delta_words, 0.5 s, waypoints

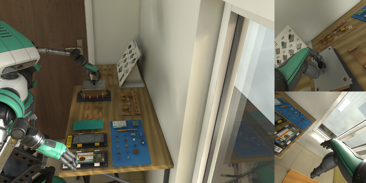R -283 732 724, 0 100 0, 99 0 13, 96, tips 15 -12 123, 21 106 124, 4 106 125, -13 107 122, -28 104 102. L -277 790 1565, 2 100 0, -98 2 -18, 20, tips 15 -28 125, 24 -62 126, 7 -63 126, -10 -42 56, -22 -42 51. Base. Camera 1761, 1 48 88, 100 -3 0

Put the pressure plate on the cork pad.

R right 0 L left 5 down 18 near 9 tipleft 1 close 15t502478493i498512496m499510496r500500500l500500500 B500500500
